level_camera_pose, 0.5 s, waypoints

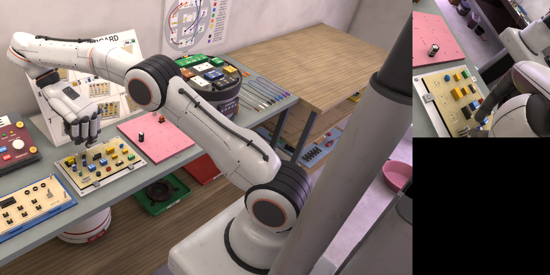R -274 710 772, 1 99 -13, 95 -4 -30, 2, tips 21 49 176, 23 84 177, 9 62 102, -14 57 90, -30 56 82. Base. Camera 780, 9 64 77, 99 -15 0
R432677443501599487595496470002t500500500i500500500m500500500r500500500l500500500 B500500500

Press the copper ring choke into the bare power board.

R446678457511598485594494534001t500501500i500500499m500500502r500500502l500499503
